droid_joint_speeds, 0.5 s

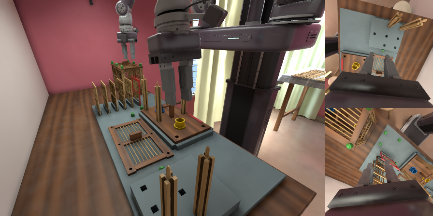R joints 36 24 29 96 0 31 -82, 371 -411 1046, 0 0 -100, -71 70 0, 34. L joints -4 40 13 98 -17 31 -70, 471 190 1021, -1 15 -99, 100 2 0, 32. Torso joints 849. Base. Camera 650 434 1137, -45 -79 -43, -86 51 -3

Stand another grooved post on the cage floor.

[0.00, 0.00, 0.00, 0.00, 0.00, 0.00, 0.00, 0.64, 0.38, 0.21, -0.08, -0.30, -0.19, 0.13, -0.26, 0.66, 0.000, 0.000, 0.000, 0.000]
